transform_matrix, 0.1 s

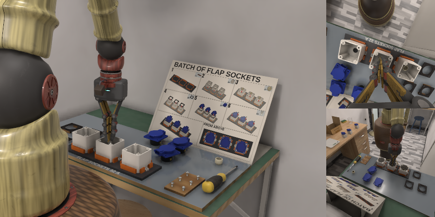R 533 251 94, 0 0 -100, -37 93 0, 0. Camera -310 -507 559, 79 53 -31, 57 -82 5
matrix: -0.929 -0.371 0.000 0.533 -0.371 0.929 -0.001 0.251 0.001 -0.001 -1.000 0.094; gripper: 0.000

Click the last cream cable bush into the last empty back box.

matrix: -0.932 -0.362 -0.003 0.539 -0.362 0.932 -0.003 0.237 0.003 -0.001 -1.000 0.117; gripper: 0.038
